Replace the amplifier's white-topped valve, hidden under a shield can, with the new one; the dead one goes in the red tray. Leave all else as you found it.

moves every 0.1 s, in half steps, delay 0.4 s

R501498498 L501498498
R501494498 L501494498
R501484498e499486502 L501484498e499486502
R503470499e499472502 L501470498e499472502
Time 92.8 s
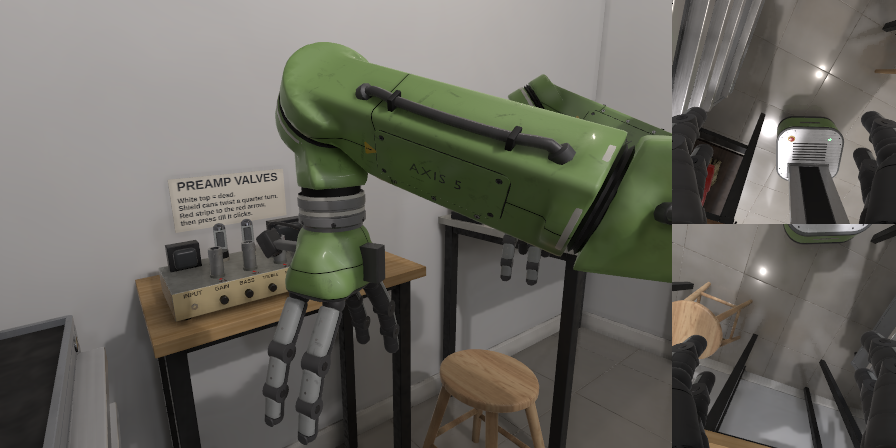C514 R578560402500600500443500418126t518426647i518574647m482574647r482426647e633525356 L497560330500600500557500582126t518574647i518426647m482426647r482574647e559514286

R504454498e499458502 L504454498e499458502
R504448498e499450502 L504446498e499452502
R501446498e496448502 L503446499e496450502
R501450498e496452502 L501450498e496450502
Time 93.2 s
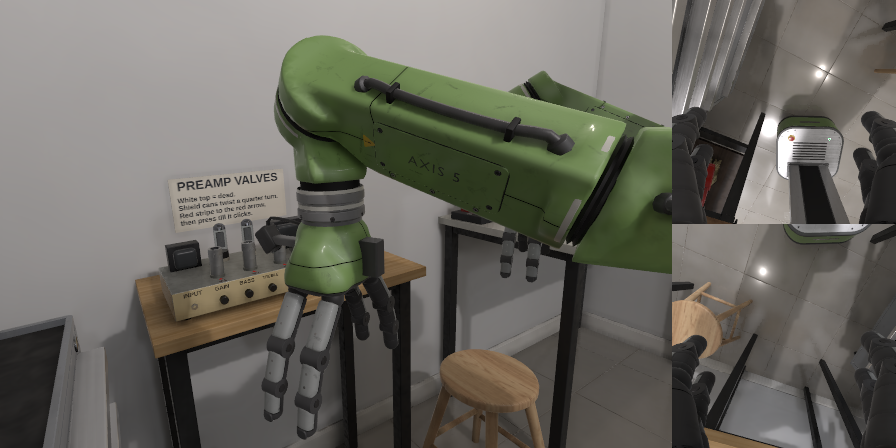C514 R577556402500600500443500418126t518426647i518574647m482574647r482426647e633521356 L497557330500600500557500582126t518574647i518426647m482426647r482574647e559510286

R501454498e496456502 L501454498e497454501
R503458499e499460502 L501458498e499458502
R503456499e499458502 L503456499e499458502
R501456498e499458502 L503456499e499458502
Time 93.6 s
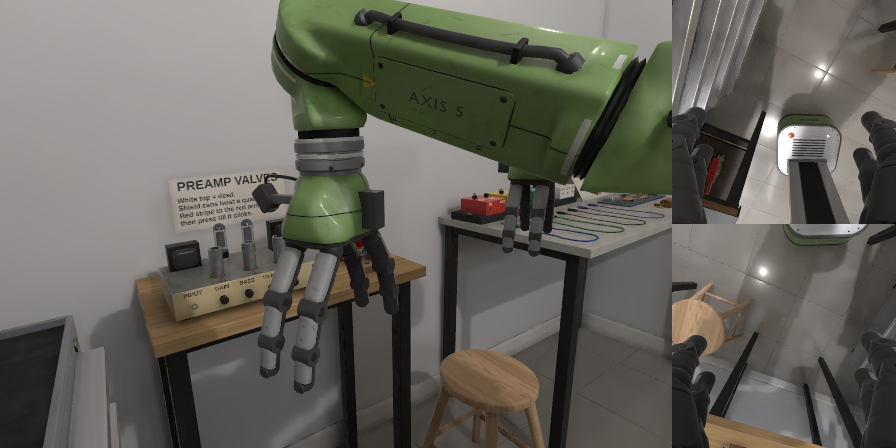C514 R578545402500600500443500418126t518426647i518574647m482574647r482426647e633511356 L498546330500600500557500582126t518574647i518426647m482426647r482574647e559500286

R502456497e497458501 L501456498e497458501
R502458497e497460501 L502458497e497458501
R501464498e499464502 L502462497e499462502
R501476498e499476502 L501476498e500472500
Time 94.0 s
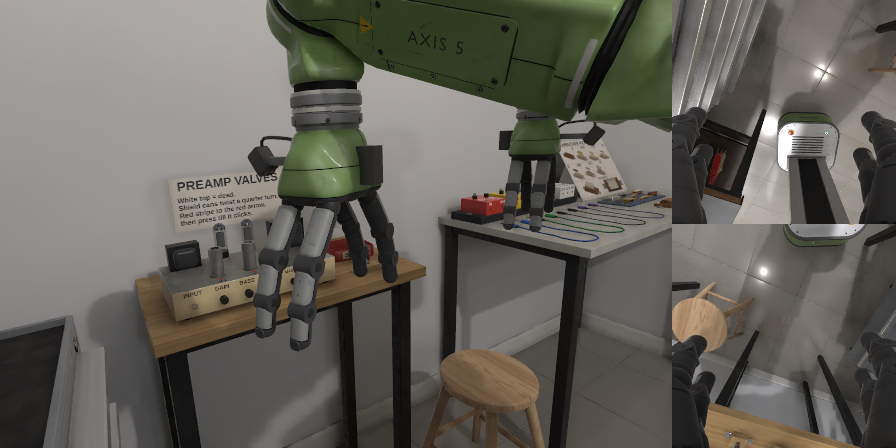C514 R578538402500600500443500418126t518426647i518574647m482574647r482426647e633504356 L497538330500600500557500582126t518574647i518426647m482426647r482574647e559493286

R503490499 Le499488502
hold
Re499500502 Le499500502
hold
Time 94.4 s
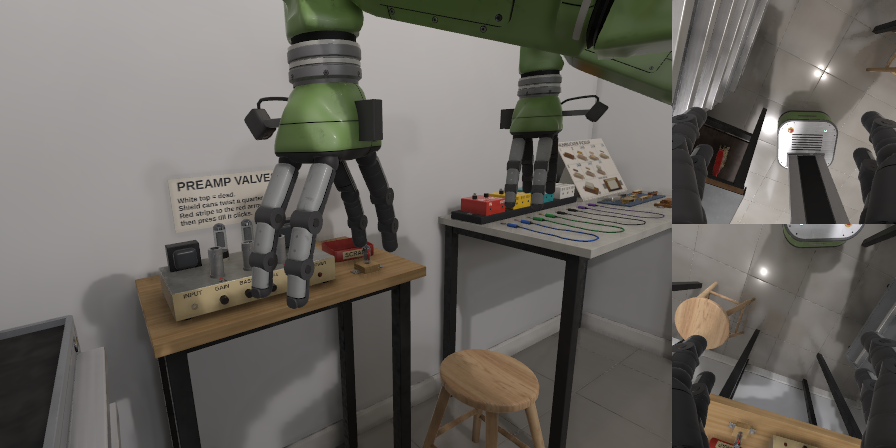C514 R578529402500600500443500418126t518426647i518574647m482574647r482426647e633494356 L497530330500600500557500582126t518574647i518426647m482426647r482574647e559483286

hold
R511508505500504500500t500504500i500496500m500496500r500504500 L509500504500492500500t500495500i500505500m500505500r500495500
R521522515500508500500t500510500i500490500m500490500r500510500 L514504512500480500500t500490500i500510500m500510500r500490500
R537542528500518500500t500512500i500489500m500489500r500511500 L520510524500454500500t500488500i500512500m500512500r500488500
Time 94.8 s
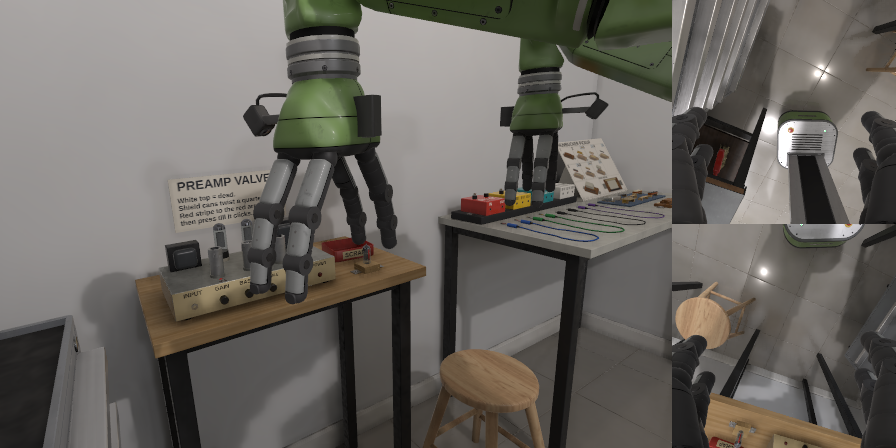C514 R578529402500600500443500418126t518426647i518574647m482574647r482426647e634494356 L497530330500600500557500582126t518574647i518426647m482426647r482574647e559483286

R550558540502530501500t500510500i500489500m500489500r500511500 L527514535500432500500t500490500i500511500m500511500r500489500
R557566544500534500500t500507500i500489500m500489500r500511500e524546504 L532516542500422500500t500493500i500511500m500511500r500489500e503514514
R556564542500534500500t500505500i500489500m500489500r500511500 L532518544500420500500t500495500i500511500m500511500r500489500
R543548532500524500500t500505500i500489500m500489500r500511500 L534518543502418501500t500495500i500511500m500511500r500489500
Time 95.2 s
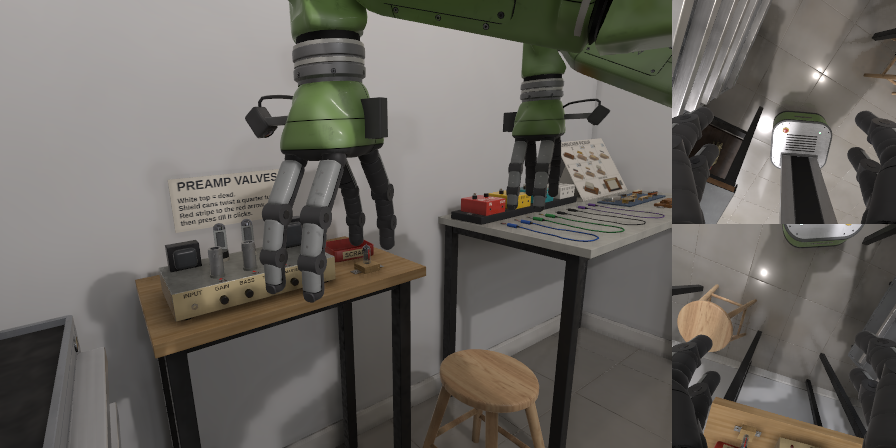C514 R580533404500600500440500420117t518433647i518566647m482566647r482434647e634496357 L499530332500600500548500588117t518567647i518434647m482434647r482566647e559484286

R528532519502514501500t500506500i500489500m500489500r500511500 L534518543502416501500t500494500i500511500m500511500r500489500
R513512509t500507500i500489500m500489500r500511500e504504501 L534518543500418500500t500493500i500511500m500511500r500489500
Rt500508500i500489500m500489500r500511500 L532518542500418500500t500492500i500511500m500511500r500489500
R501498498501500498500t500509500i500489500m500489500r500511500 L532518542502418501500t500491500i500512500m500512500r500488500
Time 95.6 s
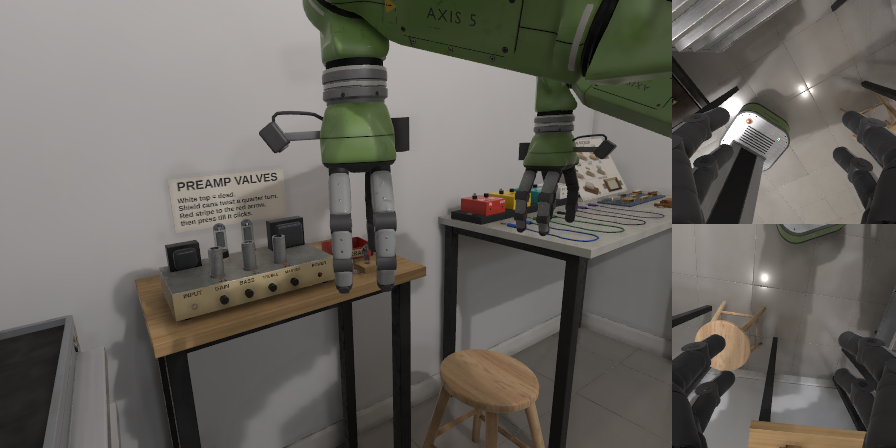C514 R592547414500600499422499437092t518444647i518552647m482552647r482448647e640508358 L506535342500600500486500599091t518556647i518449647m482449647r482551647e562489291

Rt500509500i500488500m500488500r500512500 L532518542502418501500t500491500i500512500m500512500r500488500
Rt500509500i500488500m500488500r500512500 L532516542501418498500t500491500i500510500m500510500r500490500
Rt500509500i500488500m500488500r500512500 L532518542501418498500t500491500i500505500m500505500r500495500
Rt500512499i500494499m500494499r500506499 L532518542500418500500t500488500i500504500m500504500r500496500
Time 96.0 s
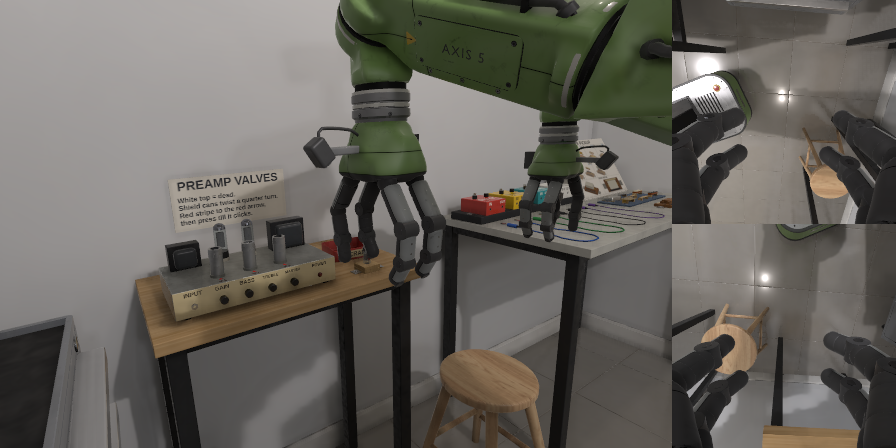C514 R594549416500600500420500439069t518453647i518539647m482539647r482461647e641508358 L512539351500600500433500574069t518547647i518462647m482462647r482538647e564495296

R501498496t500512499i500495499m500495499r500505499 L534518543502418501500t500496499i500507498m500507498r500493498
Rt500505500 L534516543502418501500t500486496i500523493m500523493r500477493
Rt500507498i500485496m500485496r500515496 L532518542501418498500t500496500i500499500m500499500r500501500
Rt500501500i500499500m500499500r500501500 L530516541501418498500t500491499i500507499m500507499r500493499
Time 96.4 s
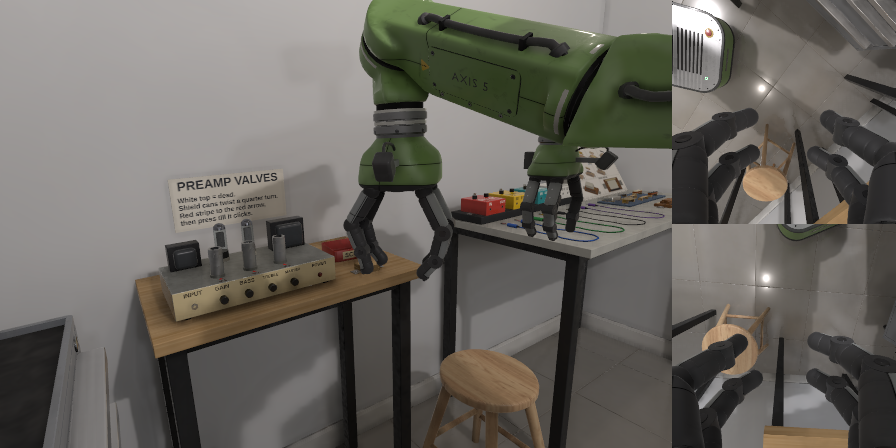C514 R594549416500600500420500439044t518465647i518526647m482526647r482474647e640508358 L519543361500600499403500524048t518535647i518471647m482471647r482529647e565500302

Rt500502500i500500501m500500501r500500501 L528516537502422501500t500503502i500488503m500488503r500512503
Rt500511498i500490497m500490497r500510497 L522510528502442501500
Rt500501501i500504501m500504501r500496501 L516506516500466500500
Rt500500501 L507502505500486500500
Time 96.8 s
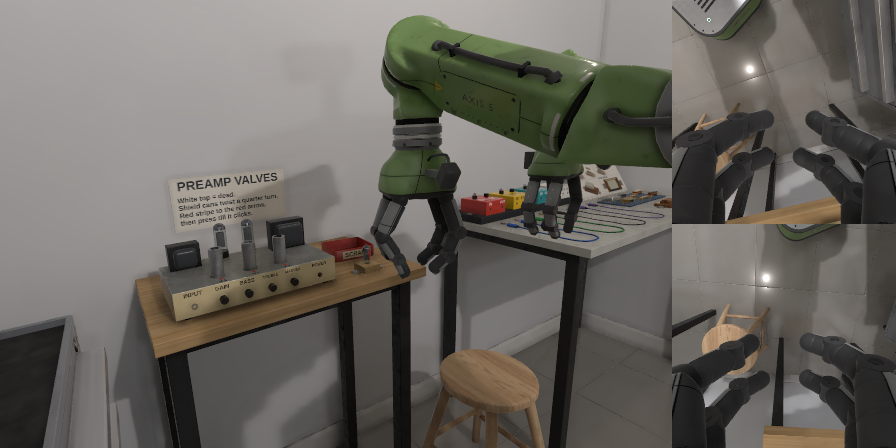C514 R594549416500600500420500439027t518474645i518517645m482517645r482483645e640508358 L526547370500600500406500465030t518525646i518479645m482480645r482521645e567503308

hold
L501498496503500499500
hold
hold
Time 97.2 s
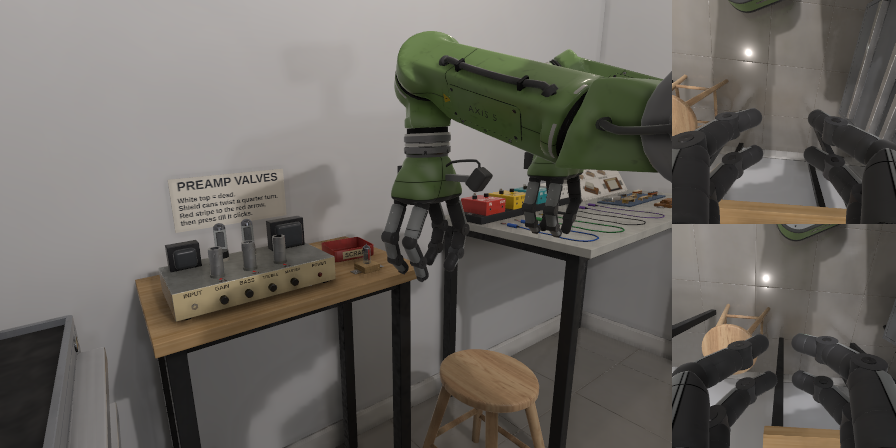C514 R594549416500600500420500439026t518477646i518519646m482519646r482481646e641508358 L529549375500600499420499440039t518528647i518472646m482472646r482527646e568503311

hold
hold
hold
R501496496 L502496494
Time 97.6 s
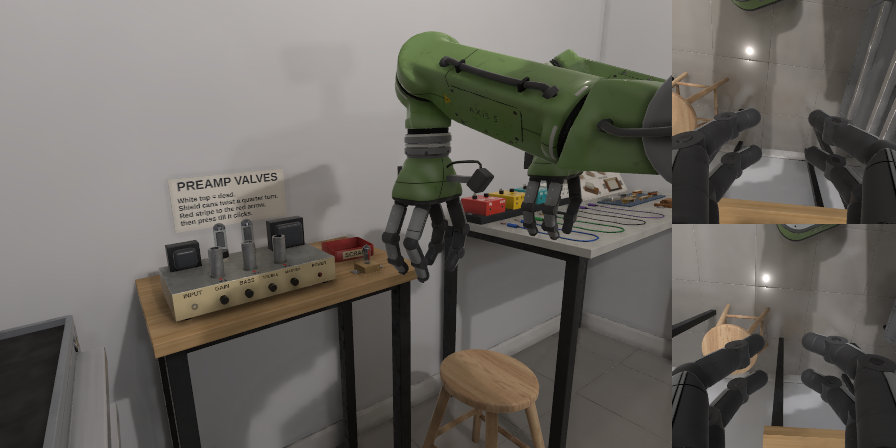C514 R594549416500600500420500439031t518476647i518523647m482523647r482477647e641508358 L529549375500600500420500440040t518528647i518472646m482472646r482528646e568504310

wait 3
R502498497
B501500500
B505500499
B511500499
B517500498
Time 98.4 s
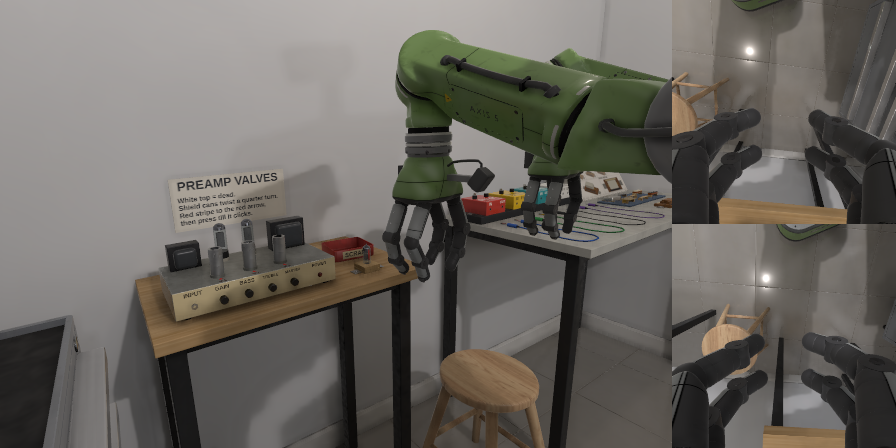C514 R594549415500600500420500439031t518476647i518523647m482523647r482477647e641508358 L529549374500600500420500440040t518528647i518472646m482472646r482528646e568504310

B522500497
B527499496
B532499496
B537499495
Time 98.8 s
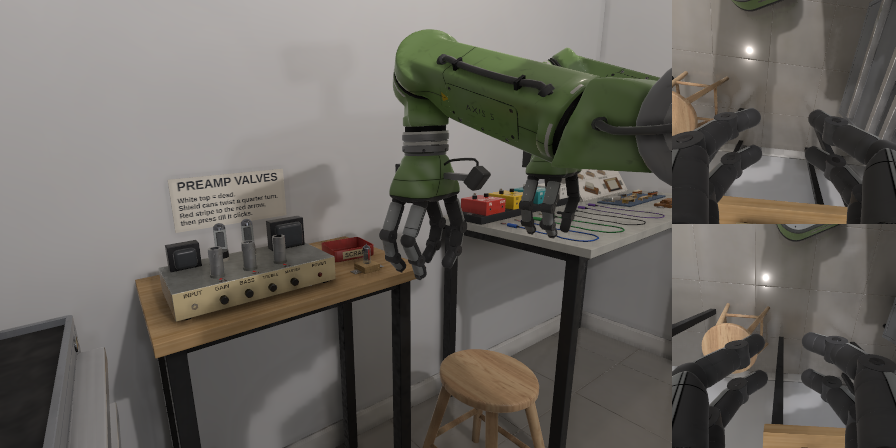C514 R592548417500600500420500440031t518476647i518523647m482523647r482477647e639508359 L527548376500600501420500440040t518528647i518472646m482472646r482528646e566504311

B541500495
B545500494
L499500497 B549499494
B552499493
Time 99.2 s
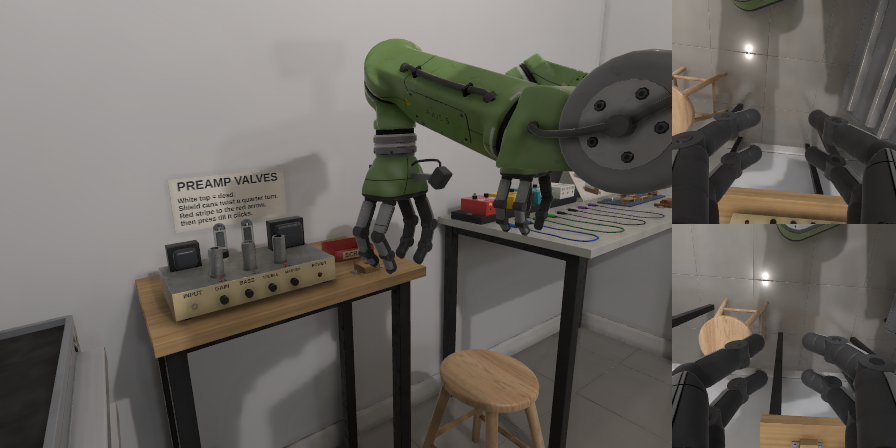C514 R582549426500600500420500441031t518476647i518523647m482523647r482477647e628508368 L517549386500600500419500441040t518528647i518472646m482472646r482528646e555504321

B554499493
B555499493
B556499493
B557499492
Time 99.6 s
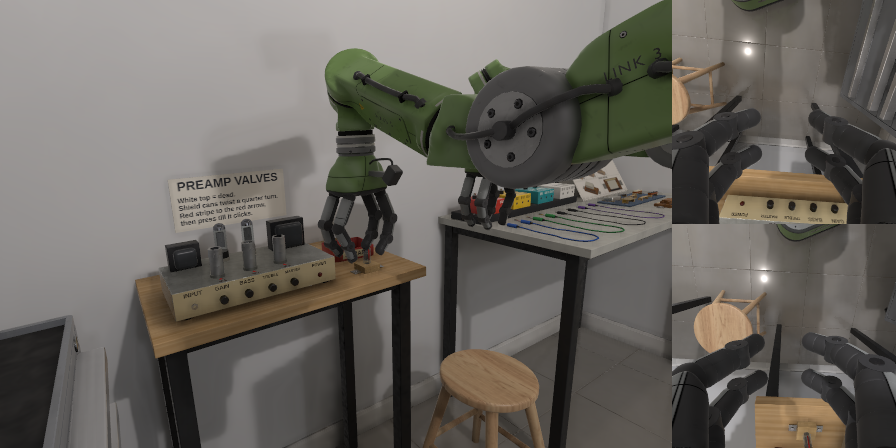C514 R570549437500600500419500442031t518476647i518523647m482523647r482477647e617508376 L504549398500600500418500442040t518528647i518472646m482472646r482528646e543504331

B558499492
B557499493
B556499493
B554499493
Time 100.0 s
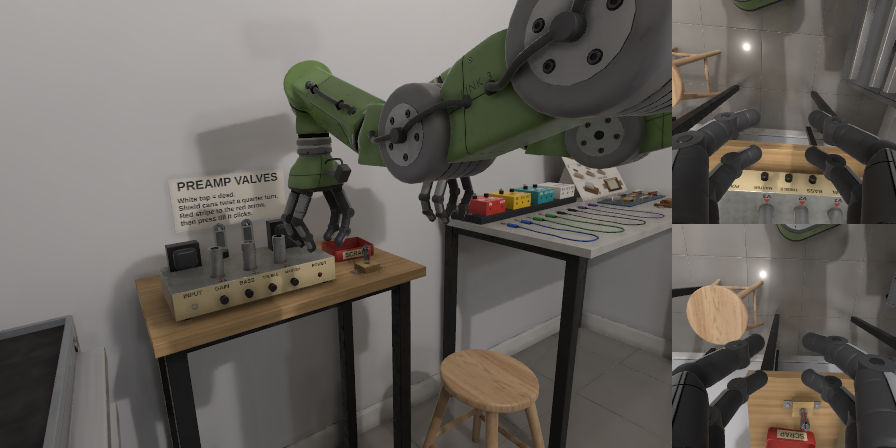C514 R553549454500600500417500444031t518476647i518523647m482523647r482477647e596508394 L486549417500600500417500444040t518528647i518472646m482472646r482528646e521504350

B552499493
B549499493
B546499494
B542500495
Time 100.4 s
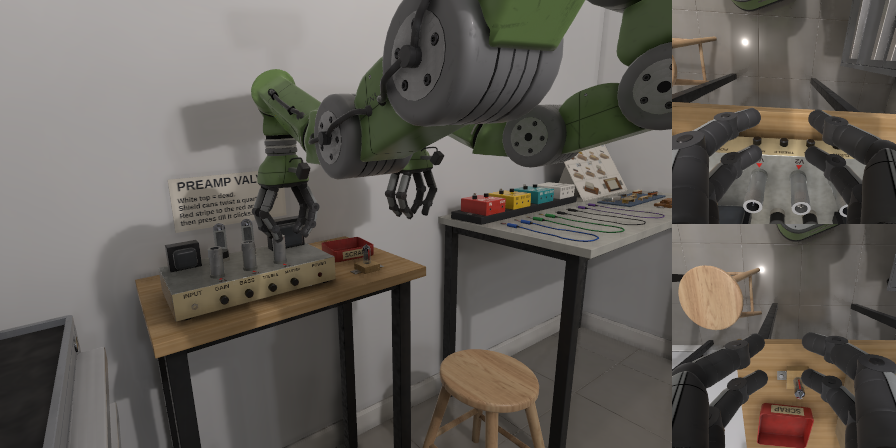C514 R539549468500600500416500445031t518476647i518523647m482523647r482477647e583508405 L471549432500600500416500446040t518528647i518472646m482472646r482528646e508504363

B538500495
R501498496 B534499495
B529499496
B524500497
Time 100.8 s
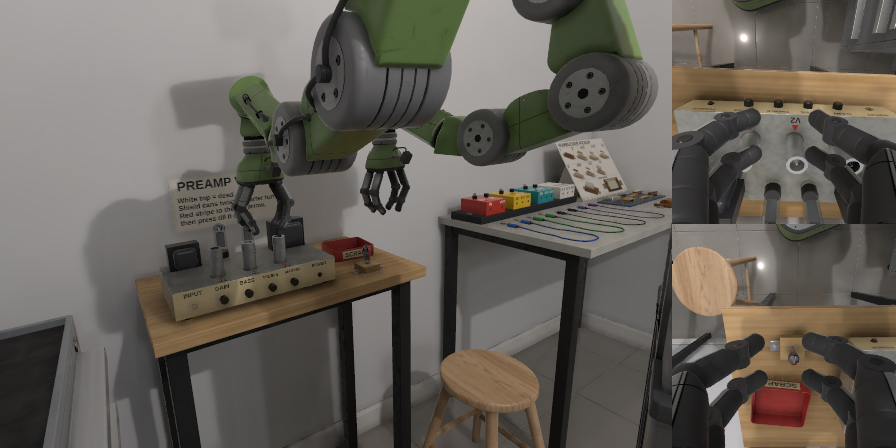C514 R525549484500600500415500447031t518476647i518523647m482523647r482477647e566508421 L456549449500600500415500447040t518528647i518472646m482472646r482528646e489504381

B518500498
B512500498
B506500499
hold
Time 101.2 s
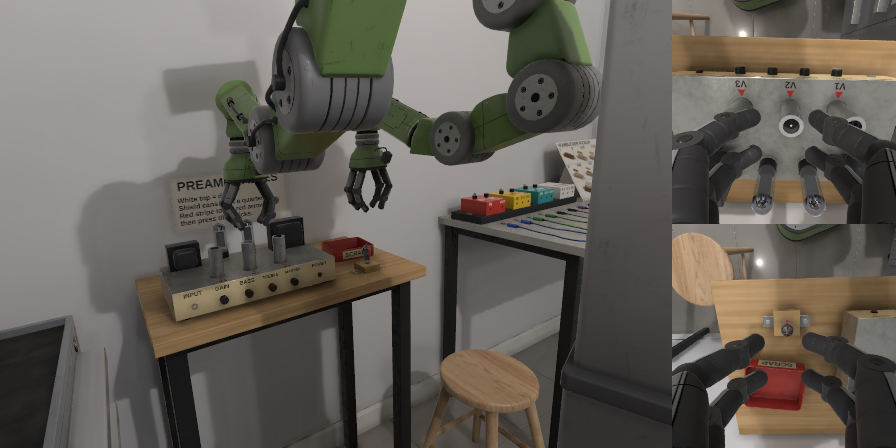C514 R516549492500600500414500448031t518476647i518523647m482523647r482477647e557508429 L447549459500600500414500448040t518528647i518472646m482472646r482528646e480504390

hold
hold
hold
hold
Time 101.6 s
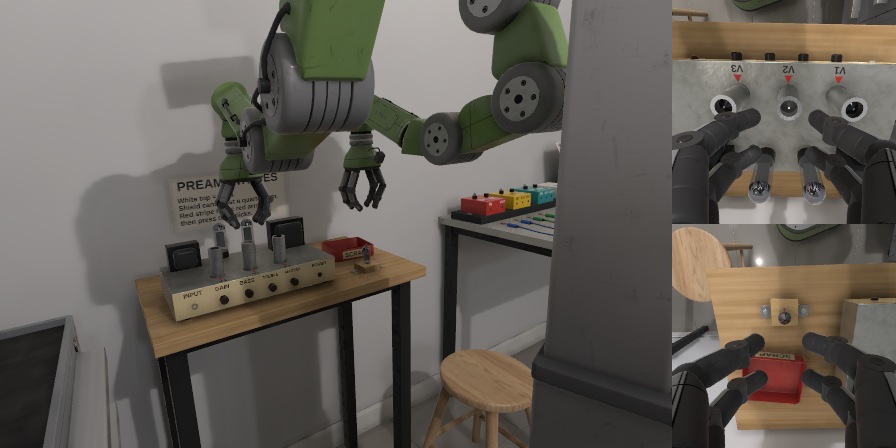C514 R514549495500600500414500448031t518476647i518523647m482523647r482477647e555508431 L445549461500600500414500449040t518528647i518472646m482472646r482528646e478504392

L494510501
L492522502
L489536502
L489548502500498500500
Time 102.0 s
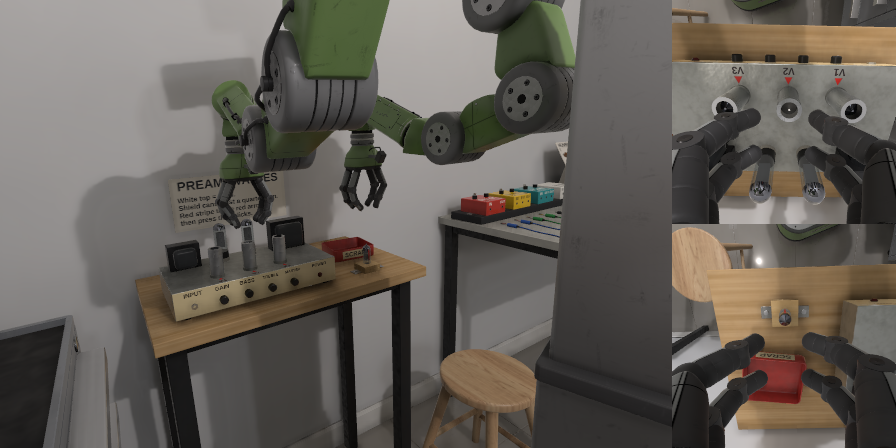C514 R515549494500600500414500449031t518476647i518523647m482523647r482477647e555508432 L446549461500600500414500449040t518528647i518472646m482472646r482528646e477504392

L492552502
L497550501
L499538497
L501524496
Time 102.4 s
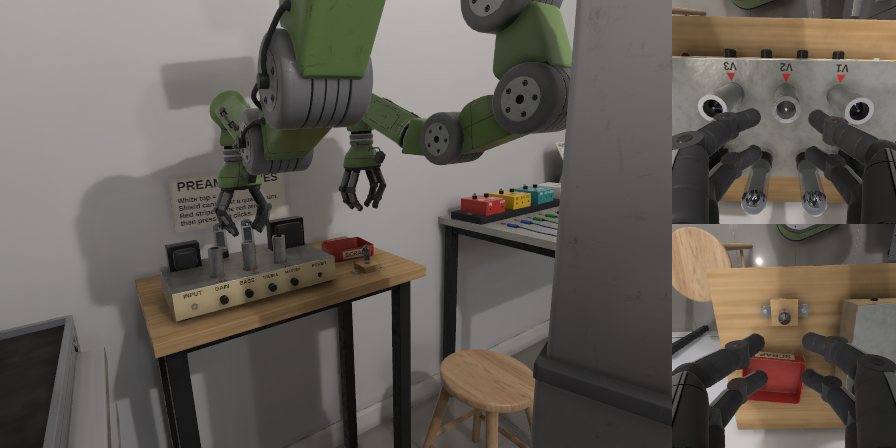C514 R515549494500600500414500448031t518476647i518523647m482523647r482477647e555508432 L443556462500600500414500448040t518528647i518472646m482472646r482528646e476505393

L499510497
hold
hold
L502498497
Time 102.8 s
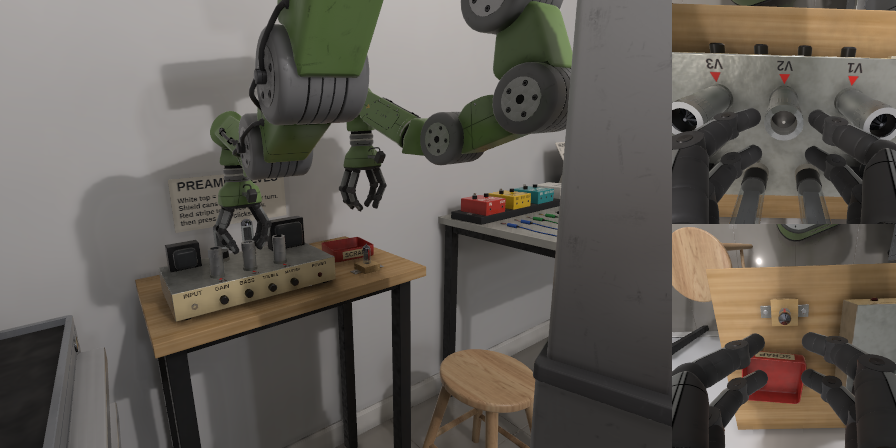C514 R515549495500600500414500448031t518476647i518523647m482523647r482477647e555508432 L443564462500600500415500448040t518528647i518472646m482472646r482528646e476506393

Lt500497500i500502500m500502500r500498500
L502498494t500496499i500505499m500505499r500495499
L503498492t500498500i500502500m500502500r500498500
Lt500495500i500504500m500504500r500496500
Li500504501m500504501r500496501
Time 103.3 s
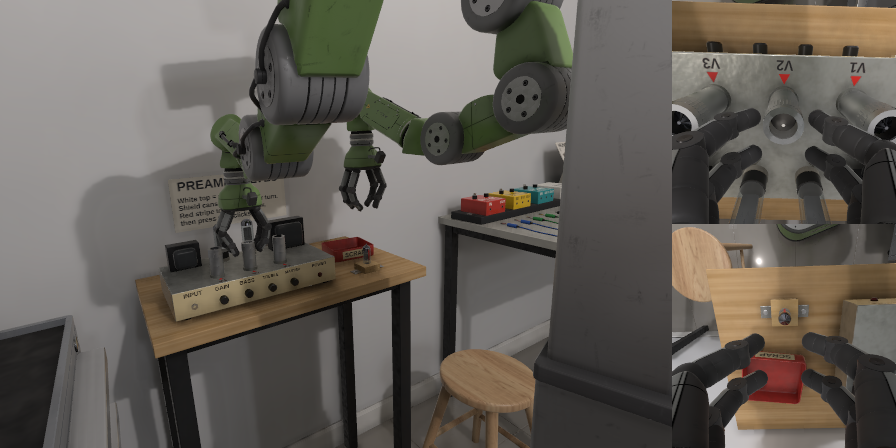C514 R515549494500600500414500448031t518476647i518523647m482523647r482477647e555508432 L443565462500600500415500448040t518528647i518472646m482472646r482528646e476507393

Lt500495500
Lt500495500i500505500m500505500r500495500
Lt500500499i500501500m500505500r500495500
Lt500501500m500505500r500494500
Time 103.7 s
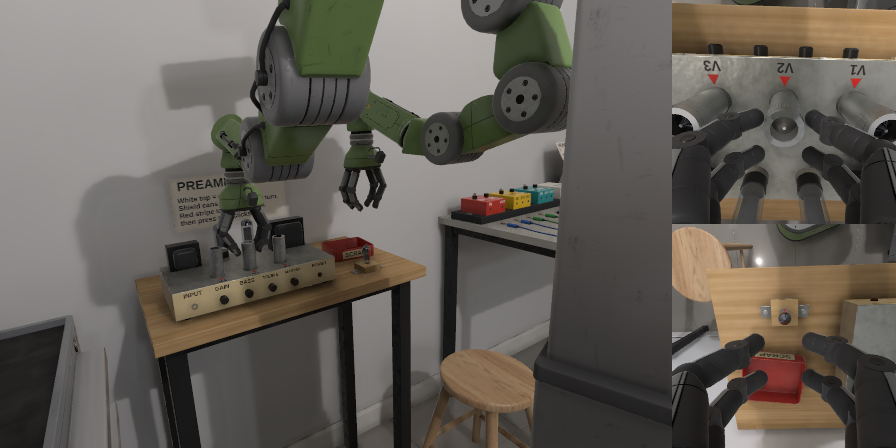C514 R515549494500600500414500448031t518476647i518523647m482523647r482477647e555508432 L443565462500600500415500448031t518523647i518476646m482476646r482524646e477508392

Lm500505500r500495500
Lm500505500r500495500
Lm500505500r500494500
Lm500505500r500495500
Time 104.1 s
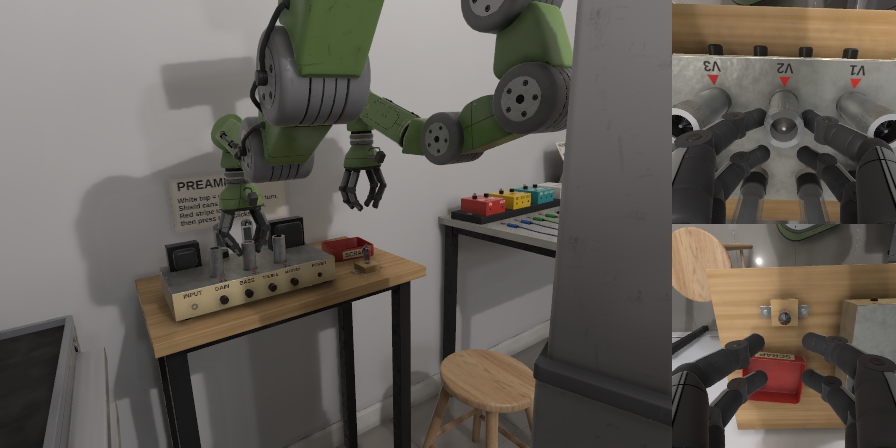C514 R515549494500600500414500448031t518476647i518523647m482523647r482477647e555508432 L443565462500600500415500448028t518521647i518478647m482481647r482519647e477508392

Lm500505500r500494500
Lm500506500r500494500
Lm500506500r500494500
Lt500498499i500502499m500501499r500498499
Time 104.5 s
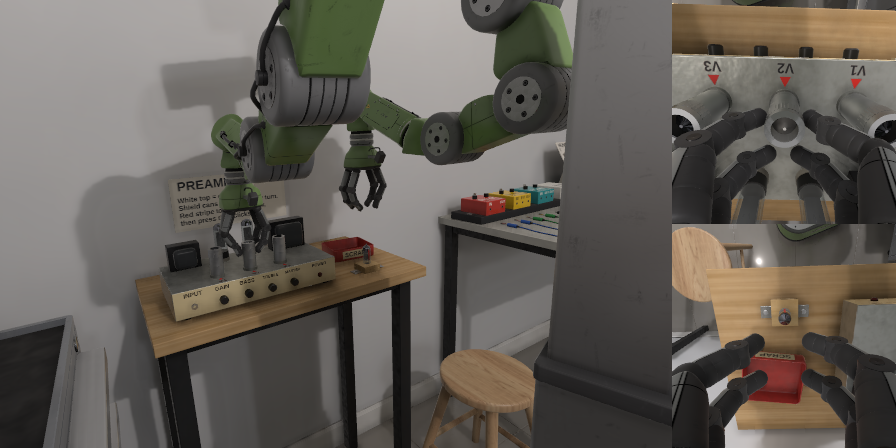C514 R515549494500600500414500448031t518476647i518523647m482523647r482477647e555508432 L443565462500600500415500448029t518522647i518478647m482487647r482512647e477508392

Lt500493498i500509497m500507496r500493496
Lt500489496i500516494m500513492r500487492
Lt500486495i500520493m500517491r500483491
hold
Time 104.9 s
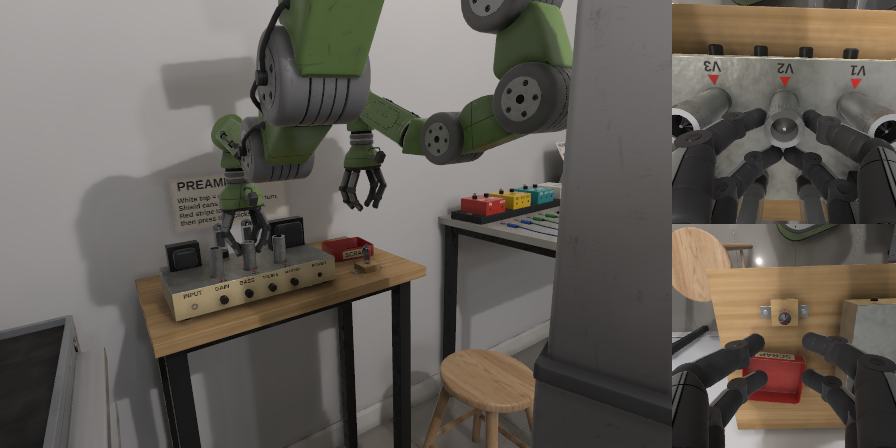C514 R515549494500600500414500448031t518476647i518523647m482523647r482477647e555508432 L443565462500600500415500448027t518521647i518479647m482493646r482506646e477508392

Lt500488496
Lt500490497i500516495m500513494r500487494
Lt500494498i500510497m500508497r500493497
Lt500495499i500508498m500506498r500494498
L499498497500498500500
L498498496500484500500
L497498493500466500500t500494498
L495498489500444500500
L494498488500426500500
L493498485500414500500t500494498i500509497m500508497r500493497
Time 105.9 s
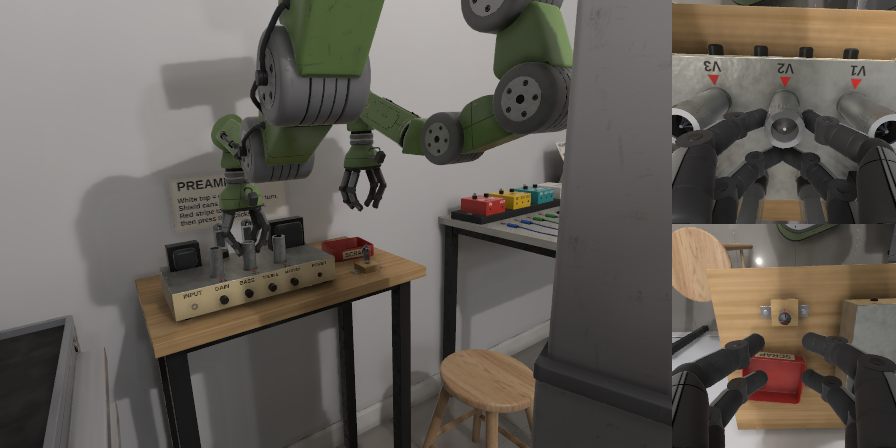C514 R515549494500600500414500448031t518476647i518523647m482523647r482477647e555508432 L443565462500600500416500447025t518521647i518479647m482493646r482505646e477507392

L496498485500406500500i500510497
L498500482500404500500t500493498m500508496r500492496
L501500481500402500500i500511497m500509496r500491496
L503500482500402500500t500491497i500513496m500511495r500489495
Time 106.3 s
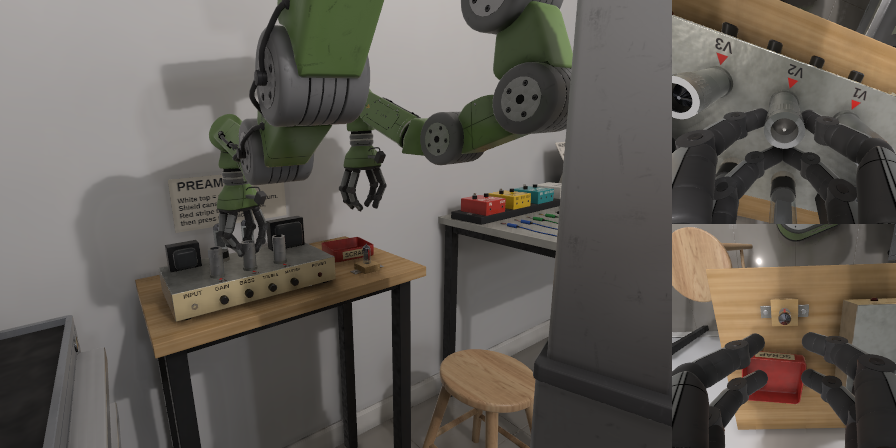C514 R515549495500600500414500448031t518476647i518523647m482523647r482477647e555508432 L442565460500600500446500416025t518520647i518480647m482493646r482505646e476509391

L507500483500404500500t500490497i500515495m500513494r500487494
L507500486500414500500t501489496i500517494m500514493r500486493
L508500488500430500500t501488495i500518493m500516492r500484491
L506498492500454500500
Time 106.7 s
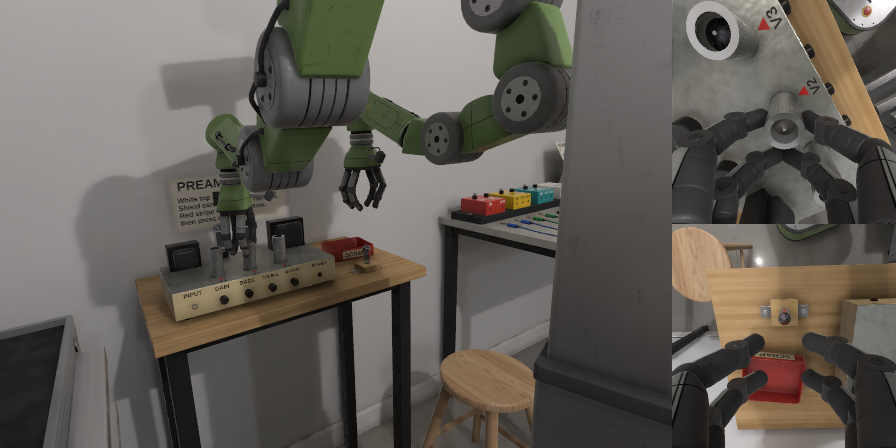C514 R515549494500600500414500448031t518476647i518523647m482523647r482477647e555508432 L441565458500600500513500401024t518520647i518480646m482494646r482505646e477512389

L505496493500474500500
L502492497t500488496r500485492
L501488498
hold
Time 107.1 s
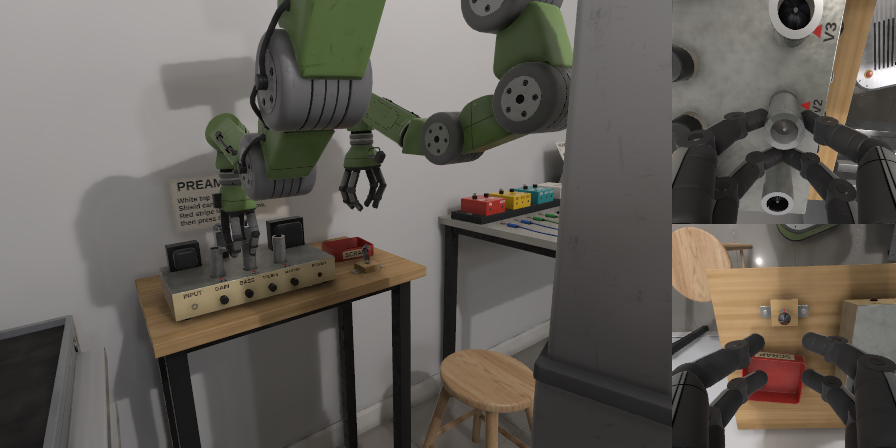C514 R515549494500600500414500448031t518476647i518523647m482523647r482477647e555508432 L442565455500600500564500424024t519520646i518480646m482494646r482505645e478514387

hold
hold
L501490496
R498498496t500499500i500501500m500501500r500499500 L501482496
